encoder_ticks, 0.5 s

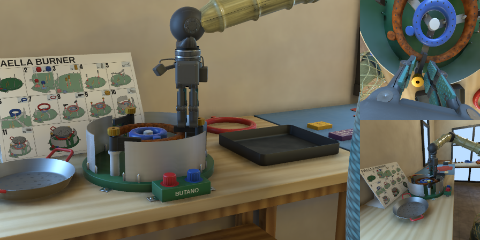R joints 122 21 64 102 117 74 18, 696 39 117, 0 -1 -100, 77 -63 0, 31. Torso joints 535. Base. Camera -291 748 406, 80 -55 -24, -57 -82 0
3435,2293,2777,3204,3384,2884,2258,31,535,0,0,2048

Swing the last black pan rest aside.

3419,2276,2774,3180,3378,2876,2253,31,535,0,0,2048
